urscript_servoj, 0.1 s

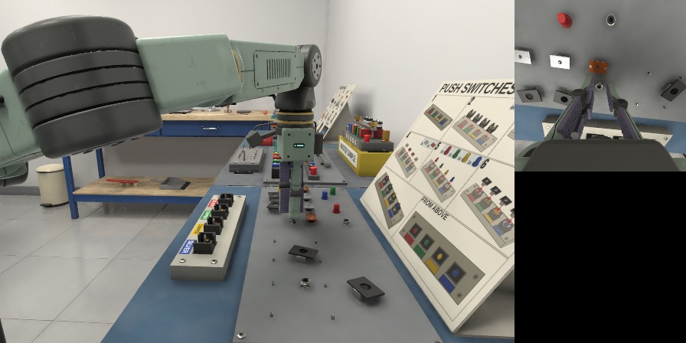R joints 53 104 -83 102 -75 94 -122, 718 -4 33, 0 0 -100, -14 -99 0, 22. Torso joints 591. Base. Camera 541 -551 246, 19 95 -25, 98 -20 0
servoj([0.9266, 1.8167, -1.4408, 1.7767, -1.3023, 1.6440, -2.1285])
rq_move(209)
set_torso([0.591])
set_base([0.000, 0.000, 0.0000])

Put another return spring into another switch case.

servoj([0.9259, 1.8120, -1.4464, 1.7819, -1.3080, 1.6382, -2.1244])
set_base([0.000, 0.000, -0.0001])
